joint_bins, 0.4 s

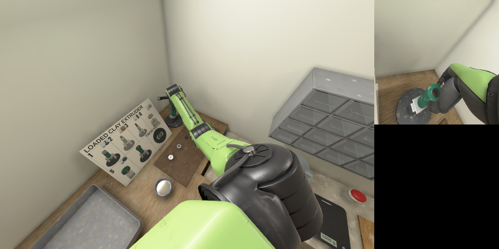R joints 39 18 63 -69 24, 671 -366 155, 0 0 -100, 85 -52 0, 29, tips 16 15 125, 15 73 125, 6 45 69, -10 42 62. Torso joints 866. Base. Head -38 52. Camera 109 -48 754, 49 -38 -78, -62 -79 0

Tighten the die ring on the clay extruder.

128 128 128 128 128 75 113 130 128 142 126 128 128 128 128 128 128 128 128 128 128 128 128 128
